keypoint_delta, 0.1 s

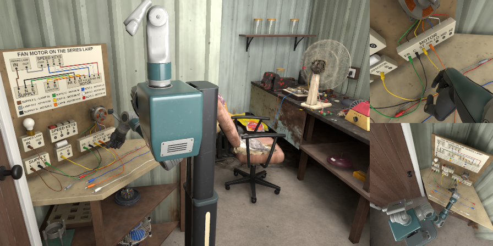R -419 625 1267, -53 67 -51, -19 50 85, 9, tips 17 30 106, 18 65 108, 7 44 74, -10 40 66, -21 40 59. Base. Camera 1520, 0 35 94, 100 0 0

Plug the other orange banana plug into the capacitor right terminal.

R495494447525514496512510504t500499500i500500500m500500499r500500500l499500499 B500500500
